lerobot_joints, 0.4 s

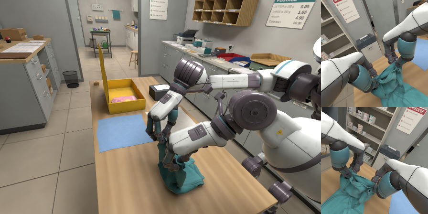R joints 113 31 -57 86 58 -79 40, 926 -85 150, 1 16 -99, 99 14 3, 0, tips 21 56 150, 33 66 154, 6 67 154. L joints 113 26 -57 85 54 -82 44, 922 23 149, 1 -16 -99, -99 14 -3, 0, tips 22 -50 152, 30 -69 155, 6 -68 153. Torso joints 287. Base. Camera 1118 276 525, -37 -77 -52, -92 39 7
{"right_j1.pos": 113.3, "right_j2.pos": 31.3, "right_j3.pos": -56.7, "right_j4.pos": 85.6, "right_j5.pos": 58.0, "right_j6.pos": -79.5, "right_j7.pos": 40.4, "right_grip.pos": 0, "right_thumb_x.pos": 20.6, "right_thumb_y.pos": 55.7, "right_thumb_z.pos": 150.4, "right_index_x.pos": 32.9, "right_index_y.pos": 65.6, "right_index_z.pos": 154.0, "right_middle_x.pos": 6.4, "right_middle_y.pos": 67.0, "right_middle_z.pos": 153.8, "left_j1.pos": 113.4, "left_j2.pos": 25.5, "left_j3.pos": -56.9, "left_j4.pos": 84.6, "left_j5.pos": 54.3, "left_j6.pos": -81.7, "left_j7.pos": 43.9, "left_grip.pos": 0, "left_thumb_x.pos": 22.1, "left_thumb_y.pos": -49.6, "left_thumb_z.pos": 152.3, "left_index_x.pos": 30.2, "left_index_y.pos": -69.1, "left_index_z.pos": 154.6, "left_middle_x.pos": 6.0, "left_middle_y.pos": -67.9, "left_middle_z.pos": 153.3, "t1.pos": 287.4, "forward.pos": 0.0, "left.pos": 0.0, "turn_left.pos": 0.0}

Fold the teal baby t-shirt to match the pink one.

{"right_j1.pos": 115.1, "right_j2.pos": 26.4, "right_j3.pos": -57.0, "right_j4.pos": 74.2, "right_j5.pos": 58.8, "right_j6.pos": -78.7, "right_j7.pos": 35.0, "right_grip.pos": 0, "right_thumb_x.pos": 25.8, "right_thumb_y.pos": 84.2, "right_thumb_z.pos": 136.1, "right_index_x.pos": 28.4, "right_index_y.pos": 42.9, "right_index_z.pos": 142.5, "right_middle_x.pos": 6.3, "right_middle_y.pos": 56.4, "right_middle_z.pos": 147.8, "left_j1.pos": 115.1, "left_j2.pos": 21.2, "left_j3.pos": -56.9, "left_j4.pos": 73.0, "left_j5.pos": 55.6, "left_j6.pos": -80.4, "left_j7.pos": 37.9, "left_grip.pos": 0, "left_thumb_x.pos": 23.8, "left_thumb_y.pos": -68.5, "left_thumb_z.pos": 145.3, "left_index_x.pos": 29.7, "left_index_y.pos": -54.9, "left_index_z.pos": 148.7, "left_middle_x.pos": 5.9, "left_middle_y.pos": -62.3, "left_middle_z.pos": 151.5, "t1.pos": 287.5, "forward.pos": 0.0, "left.pos": -0.2, "turn_left.pos": 0.0}
